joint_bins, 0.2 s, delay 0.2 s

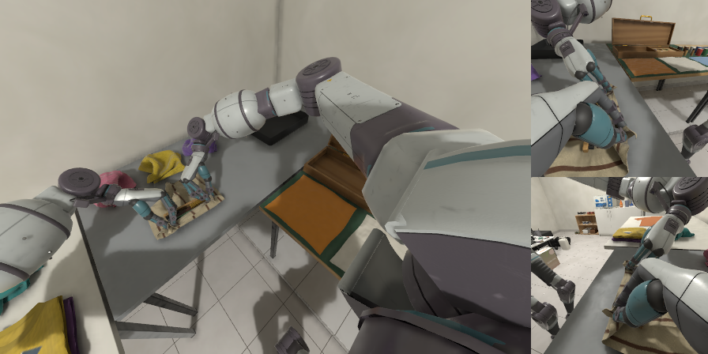R joints 111 44 -112 81 143 -73 -60, 626 -182 854, -58 0 -82, 0 100 0, 0, tips 19 48 154, 26 65 155, 6 63 155. L joints 91 29 -80 81 118 -76 -36, 627 -23 853, -57 0 -82, 0 100 0, 0, tips 22 -51 154, 31 -70 155, 5 -64 155. Torso joints 452. Base. Head -45 48. Camera 185 -56 1407, 47 -47 -74, -71 -71 0

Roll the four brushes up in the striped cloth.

126 125 129 122 130 123 128 0 128 128 128 128 128 128 128 128 128 127 125 129 120 132 123 126 0 128 128 128 128 128 128 128 128 128 128 128 128 128 128 128
